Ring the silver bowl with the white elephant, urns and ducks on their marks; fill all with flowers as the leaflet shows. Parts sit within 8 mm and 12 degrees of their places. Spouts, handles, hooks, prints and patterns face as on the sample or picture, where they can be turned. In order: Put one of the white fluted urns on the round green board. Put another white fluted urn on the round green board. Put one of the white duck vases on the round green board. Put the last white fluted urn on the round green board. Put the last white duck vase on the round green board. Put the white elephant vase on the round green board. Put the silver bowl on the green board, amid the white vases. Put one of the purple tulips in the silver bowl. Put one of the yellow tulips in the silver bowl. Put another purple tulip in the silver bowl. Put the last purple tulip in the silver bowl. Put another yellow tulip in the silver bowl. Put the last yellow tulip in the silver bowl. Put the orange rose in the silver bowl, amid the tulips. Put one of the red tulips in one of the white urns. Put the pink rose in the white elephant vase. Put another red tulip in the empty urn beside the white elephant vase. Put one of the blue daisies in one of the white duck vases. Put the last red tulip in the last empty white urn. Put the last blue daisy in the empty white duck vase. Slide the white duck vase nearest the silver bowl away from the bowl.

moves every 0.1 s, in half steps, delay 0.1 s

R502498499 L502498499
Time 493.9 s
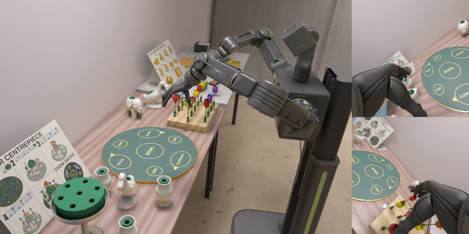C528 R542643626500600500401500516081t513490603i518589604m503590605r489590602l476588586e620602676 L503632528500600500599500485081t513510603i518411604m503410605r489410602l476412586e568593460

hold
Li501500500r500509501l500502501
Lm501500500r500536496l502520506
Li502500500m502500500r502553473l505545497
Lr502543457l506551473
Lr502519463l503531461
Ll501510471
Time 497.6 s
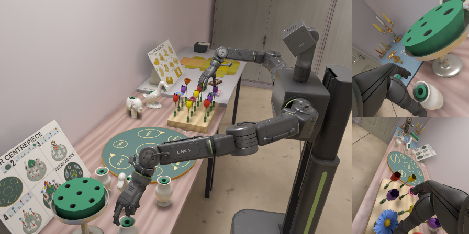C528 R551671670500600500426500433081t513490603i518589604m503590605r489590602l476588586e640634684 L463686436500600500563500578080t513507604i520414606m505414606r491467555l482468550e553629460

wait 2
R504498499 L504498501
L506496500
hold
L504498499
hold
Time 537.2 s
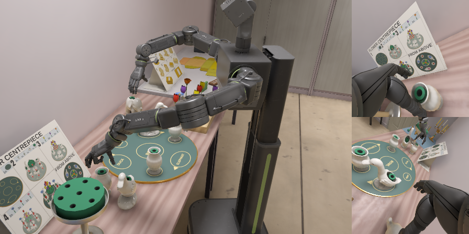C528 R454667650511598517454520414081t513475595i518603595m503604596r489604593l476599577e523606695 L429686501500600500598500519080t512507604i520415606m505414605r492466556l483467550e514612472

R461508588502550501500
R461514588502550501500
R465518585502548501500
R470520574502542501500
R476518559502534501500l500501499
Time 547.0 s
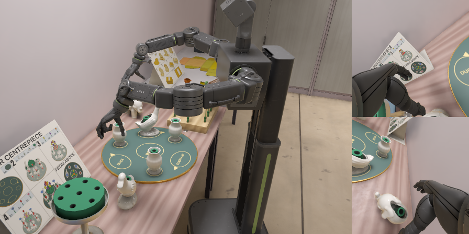C528 R443672674517598512419521446081t513475595i518603595m503604596r489604593l476600576e525608697 L439664516513597478599488503072t513503605i520419605m505418606r491466555l482467550e510604476

L571536387489510491500
L571548400489510491500
L560556422489508491500
L544556445491506492500
R502498499 L526542469
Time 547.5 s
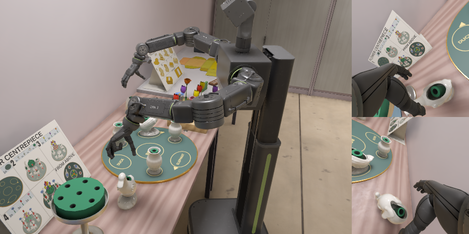C528 R443672674517598512419521446081t513475595i518603595m503604596r489604593l476600576e525608697 L453673495517594469598482498072t513503605i520419605m505418606r491466555l482467550e525606462

hold
hold
hold
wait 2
Lt500504499i499495498m500498499r500500501
Lt500513497i499485494m500491497r500499513l501500504
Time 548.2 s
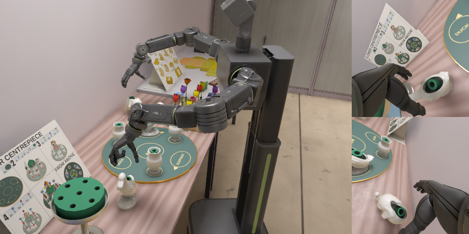C528 R443672674517598512419521446081t513475595i518603595m503604596r489604593l476600576e525608697 L455677492518593468598480497072t513503605i520419605m505418606r491466555l482467550e527608461

Lt499522491i498478489m499482493r498479536l499493525
Lt499522488i498479488m498480491r495445538l495465537
Lt498515489i499485490m498482489r498426516l491434519
Lt501508492m499488492l491437496
Ll496462482
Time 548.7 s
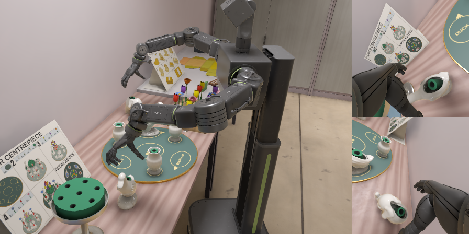C528 R443672674517598512419521446081t513475595i518603595m503604596r489604593l476600576e525608697 L455677492518593468598480497081t511528593i518393592m504396596r488416598l477434589e527608461

Lr501492495l501487488
L502502499t500498502i500504503m500503503r501502502l504504504
L502514499t500496504i500506505m500506504r500504504l503504505
L502528499t500496504m500506504r500504504l502505505
L504538499t500496503i500506504m500506504r500505504l501505504
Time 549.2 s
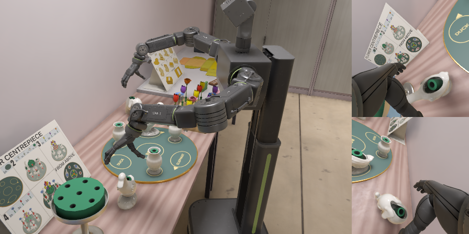C528 R443672674517598512419521446081t513475595i518603595m503604596r489604593l476600576e525608697 L455677492518593468598480497081t513529591i518393593m503393594r490393591l476401577e527608461

L502542499i500506504m500505504r500505504l500505504
L504550499t500498502i500506504m500505504r500506504l500505504
L502558499t500497502i500504503m500505503r500506504l499507505
L504566499t500496502i500505503m500505503r500506503l500507504e481524514
L502566499t500495503i500505503m500505503r500505503l500505503
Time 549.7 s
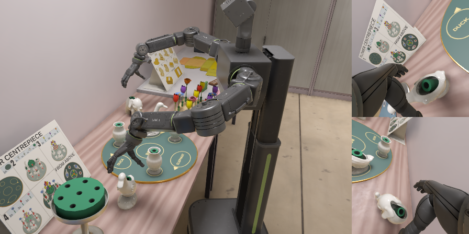C528 R443672674517598512419521446081t513475595i518603595m503604596r489604593l476600576e525608697 L455687492518593468598480497081t513524596i518402599m503401600r489401597l477410585e526612462

L502560499t500495503i500505503m500505503r500505503
L504554499t500496503i500504503m500505503r500504503l500499500
L504550499t500496502i500505502m500505502r500505502l500501501
L502546499t500495503i500506503m500505502r500505501l500503502
L502538499t500494503i500505502m500505501r500505501l500504502
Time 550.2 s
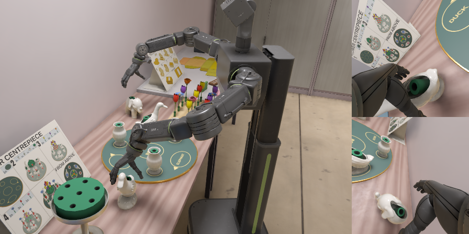C528 R443672674517598512419521446081t513475595i518603595m503604596r489604593l476600576e525607697 L455699492518593468598480497081t513517600i518409603m503409604r490408601l477415587e523617464

L502528499t500494502r500506501l500504502
L504522499t500494502i500503501m500505500r500506500l500504502
L502516499i500505500m500505500r500505500l500504502
L502512499i500504500m500505500r500505500l500504502
Li500504500m500505500r500505500l501500500
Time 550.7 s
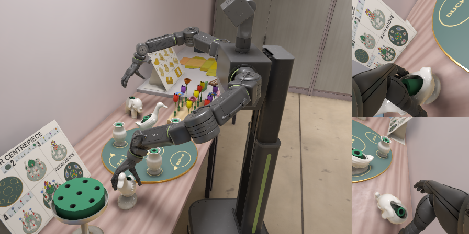C528 R443672674517598512419521446081t513475595i518603595m503604596r489604593l476600576e525607697 L455706492518593468598480497080t513509604i518416606m504416605r490417602l476422591e522620466

Lt500495501i500505500m500505500r500505500l500499499
Lt500492501m500505500r500505500l500498499
Li500504500m500505500r500505500
Lt500501500i500504500m500505500r500505500
Lt500499500i499500500m499500500l500501500
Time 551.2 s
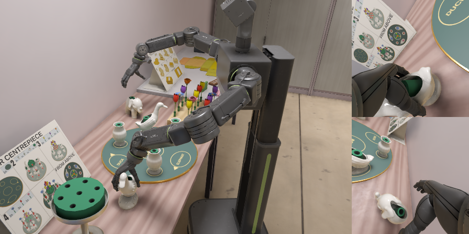C528 R443672674517598512419521446081t513475595i518603595m503604596r489604593l476600576e525607697 L455707492518593468598480497068t513503604i518423605m504424605r490425602l477424591e521621466

Lt500480501i500507500m500503499
Lt501461498i500515500m500507499r500501500l500501500
Lt502451492i500524498m501513498r500506500
Lt500454492i499525498r500507500l500501501
Lt499455491i499527497m501515498l500502501
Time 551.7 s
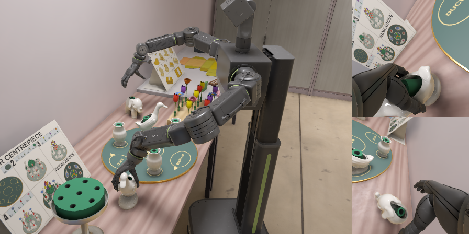C528 R443672674517598512419521446081t513475595i518603595m503604596r489604593l476600576e525607697 L455707492518593468598480497062t515499605i518424605m503425605r490427602l477425592e521621466

hold
Lr501507499
L502486499
L502464501501502502500
L500436506501508502500t497455491i500527497e507464490
L500410513500518500500
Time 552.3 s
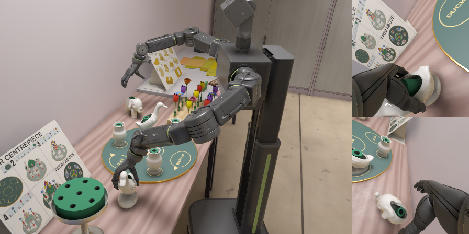C528 R443672674517598512419521446081t513475595i518603595m503604596r489604593l476600576e525607697 L455704492517593468598480496062t515499605i517424605m503425605r490427602l477425592e522620465

L496402522500530500500
L497416532500540500500
L494438537500546500500
L493456542500550500500
L492470544500550500500t496455490l501502500
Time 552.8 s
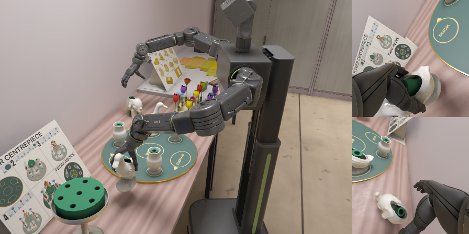C528 R443672674517598512419521446081t513475595i518603595m503604596r489604593l476600576e525608697 L454688497509593465594481473062t515499605i517424605m503425605r490427602l477425592e525612462

L493476546500550500500
L491482546500550500500
L491484548500550500500
L491488548500550500500e483486513
L491490548501550502500e480488516
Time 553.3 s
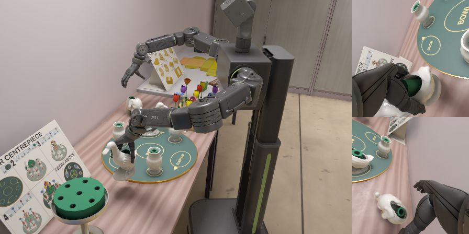C528 R443672674517598512419521446081t513475595i518603595m503604596r489604593l476600576e525608697 L451684507496593463579480442062t514500604i518425606m503426605r490427602l477425592e524610463

Re493496496 L491492548501550502500
L491492548500550500500
L491492546500550500500
L491496548500550500500
L491498548501550502500
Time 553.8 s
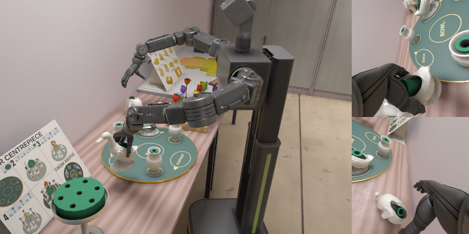C528 R443672674517598512419521446081t513475595i518603595m503604596r489604593l476600576e525607696 L448682517484593467553480418062t514500604i518425606m503426605r490427602l477425592e519608467

L491500548501550502500
L491500546500550500500
L491502546500550500500
L491504546500550500500
L491504548501550502500
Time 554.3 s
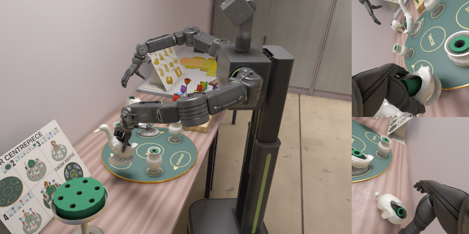C528 R443672674517598512419521446081t513475595i518603595m503604596r489604593l476600576e525607696 L446683527473593475521480404062t514500604i518425606m503426605r490427602l478425592e514610471

L493506546501550502500t496453491i500525497m501513498r501507500
L493508546502550501500
L490510545500550500500
L492512544500550500500e467526545
L492514542500550500500e470526546
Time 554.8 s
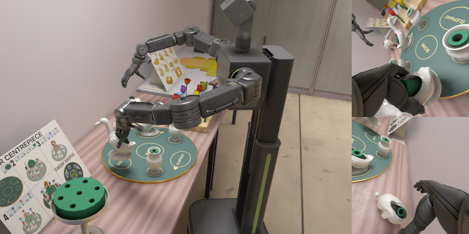C528 R443672674517598512419521446081t513475595i518603595m503604596r489604593l476600576e525607696 L443685537466593486486480403062t512500604i518425606m503426605r490427602l478425591e509615478

L493516540501550502500e468528549
L492520536501550502500e473532550
L493524533501550502500t499453491e472532554
L494526529501550502500
L495530526500548500500
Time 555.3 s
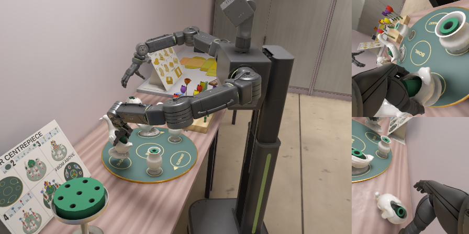C528 R443672674517598512419521446081t513475595i518603595m503604596r489604593l476600576e525607696 L441689546463593499453480414062t512500604i518425606m503426605r490427602l478424591e503621487

L495528520500544500500
L499524517500538500500
L501518510501528502500t500453491i498524497l500502501
hold
hold
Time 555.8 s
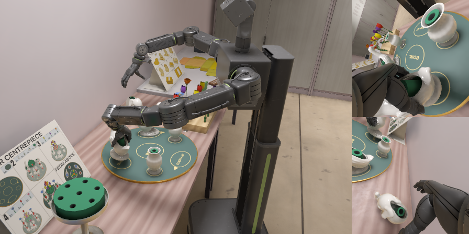C528 R443672674517598512419521446081t513475595i518603595m503604596r489604593l476600576e525607696 L440695550464593509431480430062t512500604i518425606m503426605r490427602l478424591e500627497

L504498499500502500500
hold
Lt501453491
L501500498500502500500
L503516495501506498500
L502534493505508494500
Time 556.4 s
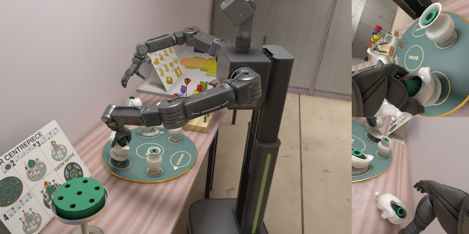C528 R443672674517598512419521446081t513475595i518603595m503604596r489604593l476600576e525607696 L440695550464593510430480432062t512500604i517425606m503426605r490427602l478424591e499627498

L503542495505508494500
L503540497t502453491l499502501
L503530497500502500500
L504518499
L503508497
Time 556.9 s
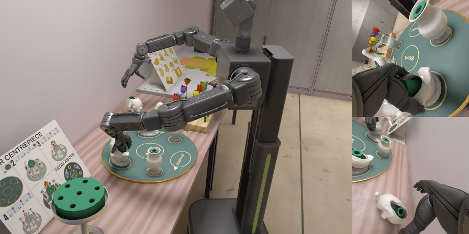C528 R443672674517598512419521446081t513475595i518603595m503604596r489604593l476600576e525607696 L440703550468594513426484434062t513500604i517425606m503426605r490427602l477424592e499632503

hold
hold
hold
R501514498 Lt500475499i500513499m501507499r500504500l500501500
R501532498 L501496498t501500500i500500501m500501500r500501500l500501500
R499554496500502500500 Lt500501500i500499500m500499500r500499500l500499500
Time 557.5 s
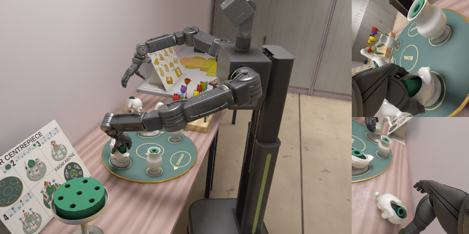C528 R443672674517598512419520446081t513475595i518603595m503604596r489604593l476600576e525607696 L440704549467594513427483434063t513500604i517425605m503426605r490427602l477424592e499633503

R499568496 Lt499501500i500498500m500498500r500498500l500498499
R499568496 L504496499t498500500i500498500m500497500r500497500
R501556498500502500500 Lt499501500i500497500m500497500r500496500l500497499
R501536498 L504496499t499506499i500492500m500490500r500490500l499489495
Lt499513496i500487497m500485498r500483498l498483491
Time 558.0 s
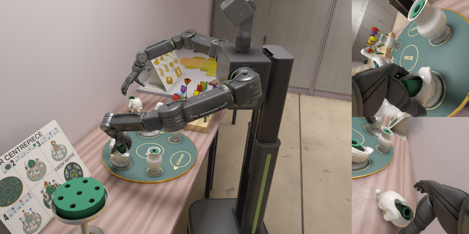C528 R443685674518598511418521446081t513475595i518603595m503604596r489604593l476600576e522611695 L440703549467594513427483434070t514504604i517421606m503422605r490424602l478424591e499633503

R503504497 Lt499512496i500487495m500484497r500483496l499484490
L504494499t500506497i500492496l499490493
L503482497i500493496
L501462498e495476491
L502428493499500502500e497454474
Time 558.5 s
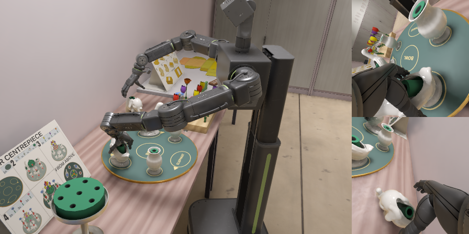C528 R443687674517598511418521447081t513475595i518603595m503604596r489604593l476600576e522612694 L440702549467594513427483434081t513517600i517409603m503404603r490404599l477408583e499632503

L504396486497502503500e499436463
L512382461490504509500e513424438
L519386436484506517500
L527404407476506524500
L533424386472508527500
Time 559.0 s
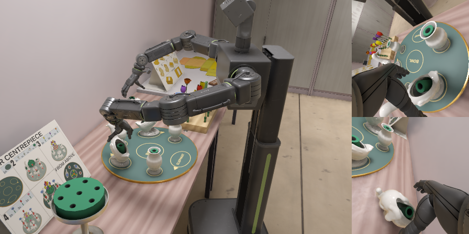C528 R443687674517598511418521447081t513475595i518603595m503604596r489604593l476600576e522612694 L440684545463592509427476436081t513516600i517407603m503404603r490404599l477408583e500620492

Re493502498 L537444370471508529500e565444402
L539456363472508531500e574452405
L540466361470508532500
L540472359470508532500
R502498499 L540482359470508532500
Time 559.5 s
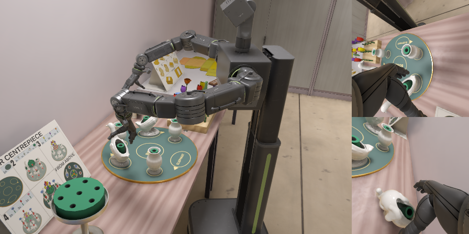C528 R443687674517598511418521447081t513475595i518603595m503604596r489604593l476600576e522612694 L446671519444582494432450447081t513516600i517407603m503404603r490404599l476407582e514608472

L541488357472508531500
L541496357472508533500
L541502357472508533500
L539510357472508533500e607512452
L539516357472508533500
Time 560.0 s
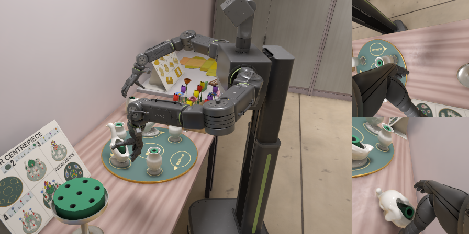C528 R443687674517598511418521447081t513475595i518603595m503604596r489604593l476600576e521612694 L453668489426565483444426464081t513516600i517407603m503404603r490404599l476407582e535608456

L538524360473508535500
L539532362473508535500l500499499
L533540363473508537500
L524544370473508537500
L506540392477508534500
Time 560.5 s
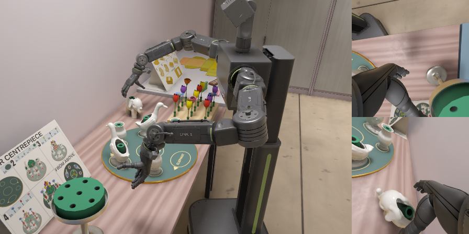C528 R443687674517598511418521447081t513475595i518603595m503604596r489604593l476600576e521612694 L460673460411540478463409482081t513516600i517407602m503404602r490404599l477408583e557612449

L489532420481506528500
L486520454487504519500
L490510480
L496502495
hold
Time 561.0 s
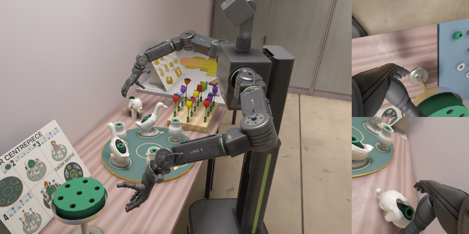C528 R442687673517598511418521447081t513475595i518603595m503604596r489604593l476600576e521612694 L459679444405521478480402495081t513516600i517406602m503404602r490404598l477408583e561614449

L502498499
hold
R502508499t500504503i500496503m500496503r500496503l500495504
R502526499
R504548499t500504503i500496503m500495504r500496503l500495504e482516489
R504568501i500496503m500495503r500496503l500494504e477524484
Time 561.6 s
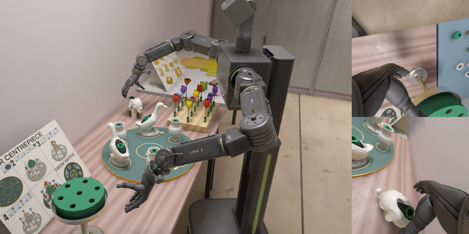C528 R443688673517598511418521447081t512478597i517600597m503601598r489601595l476595581e521613694 L459679444405521478480402495081t513516600i517406602m503404602r490404598l477407582e561614449

R504576501t500502501i500496503m500495503r500495503l500492505
R504574501502498499500t500502501i500495503m500495503r500495503
R502562501t500503502i500494504m500495503r500495503l500495503
R502546499t500504502i500494503m500495503r500496503l500495502
R502528501t500505502i500494503m500495502r500495502l500495502
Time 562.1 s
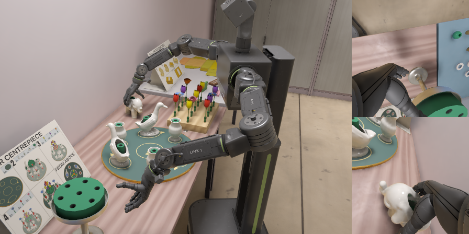C528 R443703673518598512418521446081t512482599i517594602m503594603r489595600l477582589e517618691 L458679444405521478480402495081t513516600i517406602m503404602r490404598l477407582e561614449

Rt500507503i500499500m500495501r500494502l500497501
Rm500495501r500495501l500495502
Rm500495500r500495500l500491501
Rt501500500m500495500r500495500 Li500499499
Rt500498499m500496500r500495500l499500500
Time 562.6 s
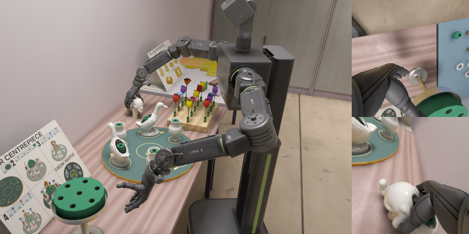C528 R443706673518598512418521446081t512489603i517589604m503586605r489586602l477575592e516620690 L459679444405521478480402495081t513516600i517405602m503404602r490404598l477407582e561614449

Rm500495500r500495500l500502500
Rm500495500r500495500
R502500499m500495500r500495500
Rt500508502i500496501m500499500r500499500l500505498
Rt500527504i500486503m500494500
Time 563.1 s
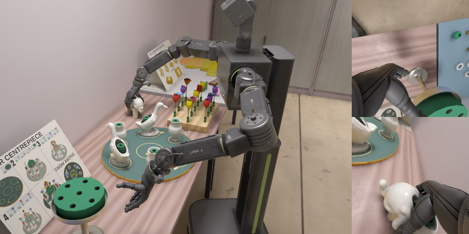C528 R443706674518598512418521446081t513487602i517589604m503580605r489579602l476575591e516620690 L459679444405521478480402495081t513516600i517408603m503404602r490404598l477407582e561614449

Rt502542501i500478503m500489499
R502496499t502545499i500476503m501486499
R500480494498502501500t503548499i499476502m501482498r500499500l501496502
R498458486t504551498i499474500r500495500
R495426468499506502500l500496502
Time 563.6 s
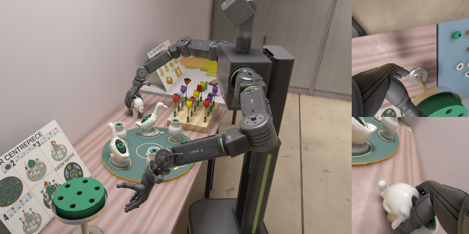C528 R443706673518598512418521446076t512492603i518584606m503578606r489579602l476579590e517620690 L459679444405521478480402495081t513516600i517408603m503404602r490404598l477407582e561614449

R494400450500510500500i499473500r500493500l500496501e504442507
R492394423500514500500t500548497m501479497e495438497
R490402403500518500500e483438486
R493420383500520500500
R496436372498522501500
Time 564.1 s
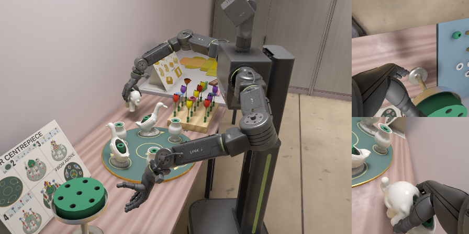C528 R441688662518598510415521452074t516495605i518583605m503580606r489578602l477573592e517610691 L459678444405521478480402495081t513516600i517408603m503404602r490404598l477407582e561614449

R504448365498524501500t497547497r501493500l500501500
R511458361498524501500e456480457
R520466361498524501500
R528472361498524499500
R536478360498524499500t497546498l500499500
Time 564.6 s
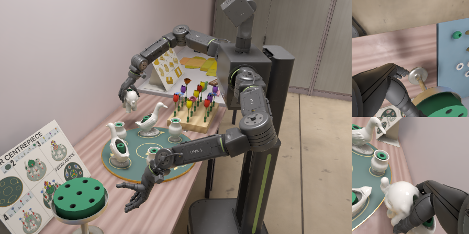C528 R441678635519598507408520467074t515495604i518583605m503580606r490578602l477574592e509603684 L459679444405521478480402495081t513516600i517407603m503404602r490404598l477407582e561614449

R543482362498524499500e448480430
R552486366498524501500
R562490369498524501500
R569496373498524501500
R577502377499526498500e455494411
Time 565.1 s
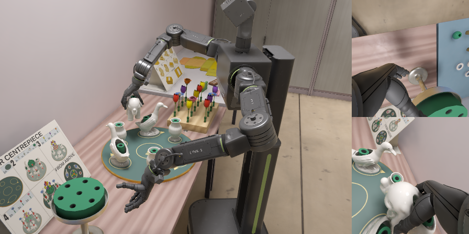C528 R450675606520598503404520483075t514494604i518583605m503580606r490578602l477574592e500600671 L458679444405521478480402495081t513516600i517407603m503404602r490404598l477407582e561614449

R585506383499526498500e458496406
R592512387499524498500t497546498r500492501e462492399
R599516396498524501500e467494389
R604520401498524501500e473490381 Li501497498
R609526410498524501500e481484372
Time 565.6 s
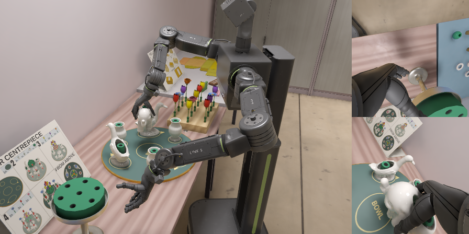C528 R467676582521598500402521500075t513494604i518583605m503580606r490579602l477574592e491598651 L458679444405521478480402495081t513516600i517407602m503404602r490404598l477407582e561614449

R613530417499524498500e488494372
R615536424499524498500e497500363 Li500497498
R620544432499524498500e503514368
R618552440500526500500t497545498r500493500l501499500e502554387
R614558448500526500500e506576400
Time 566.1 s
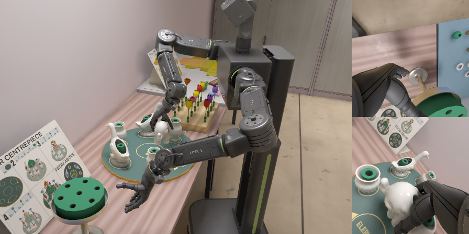C528 R489684564520598496404521517075t513494604i518583605m503580606r490579602l477574592e488597625 L459679444405521478480402495081t513516600i518407603m503404602r490404598l477407582e561614449

R598556459498524499500e512572413
R578550469499518498500e517548422 Le496500501
R551532483e514526448
R527516492500506500500e508510471 Le494494500
hold
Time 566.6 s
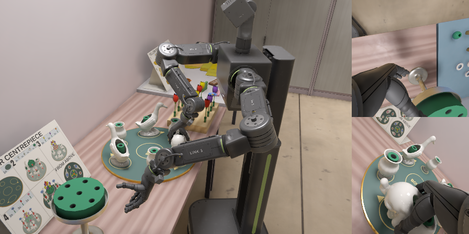C528 R508694555520598493407521531075t513494604i518583605m503580606r490579602l477574591e490608607 L458679444405521478480402495081t513516600i518407603m503404602r490404598l477407582e561615449

hold
hold
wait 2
Rt498544499i498474501r501492501l500500501
R501498504 Li500497498
Rl500498501 Li500497498
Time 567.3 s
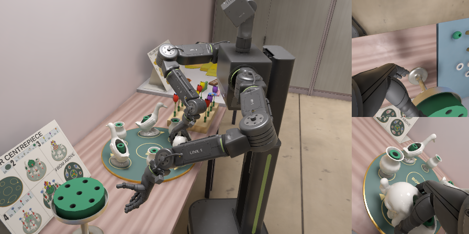C528 R509695554520598493408521532075t513494604i518583605m503580606r490579602l477574592e491609606 L459679444405521478480402495081t513516600i518407603m503404602r490404598l477407582e561614449

Rt498543499m502478497r500493500 Li500497498
hold
hold
R499516502502494499500e498518501
R494532502502490499500e498536507
R495540504502490499500e498548509
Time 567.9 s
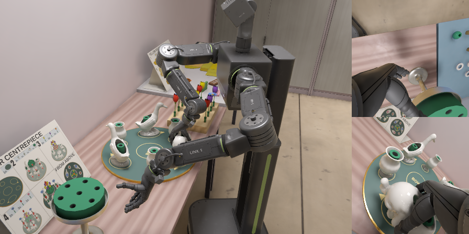C528 R509696555520598493407521532075t513494604i517583605m503580606r490579602l477574592e491609606 L459679444405521478480402495081t513516600i517407603m503404602r490404598l477407582e561614449

R497538503
R501528502
R502520501
hold
hold
